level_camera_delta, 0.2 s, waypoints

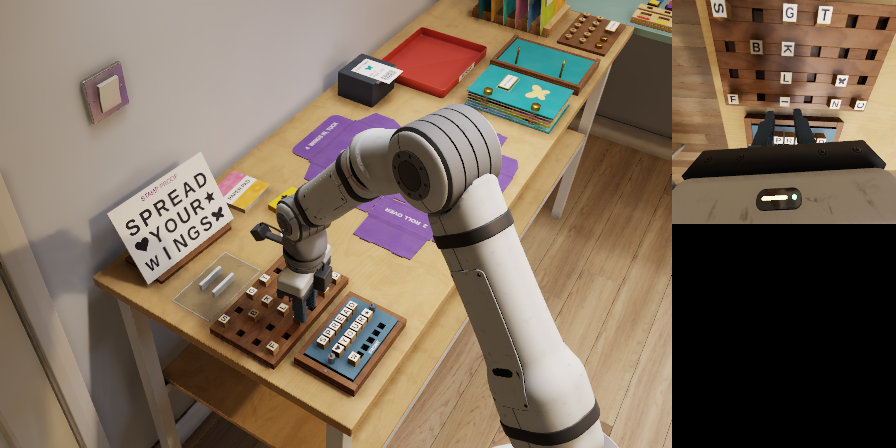R -35 930 782, 0 100 0, 42 0 91, 27. Base. Camera 993, 1 68 73, 100 -2 0

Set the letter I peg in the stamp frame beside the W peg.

R493512507500515500500 B500500500
